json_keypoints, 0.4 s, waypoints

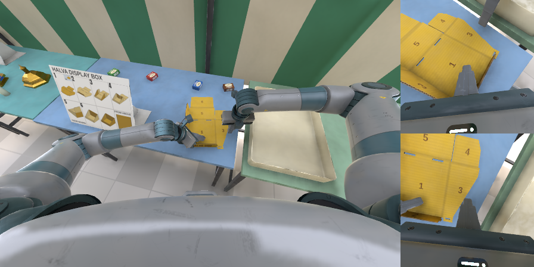R 488 -160 51, 16 1 -99, 4 -100 -1, 0. L 460 -14 19, 28 -56 -78, -80 -58 13, 0. Base. Head -1 59. Camera 120 0 646, 51 0 -86, -1 -100 0
{"right": {"points": [468.8, -161.6, 169.0, 487.5, -150.2, 50.6, 488.2, -170.2, 50.5]}, "left": {"points": [425.9, 53.2, 112.5, 451.9, -20.1, 20.6, 468.0, -8.5, 18.0]}, "base": [0.0, 0.0, 0.000], "head": [-0.009, 1.036]}

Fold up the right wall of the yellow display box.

{"right": {"points": [476.4, -159.2, 157.2, 489.0, -155.2, 37.5, 483.4, -174.4, 37.9]}, "left": {"points": [426.6, 52.0, 103.6, 451.6, -20.1, 10.4, 467.8, -8.3, 7.8]}}
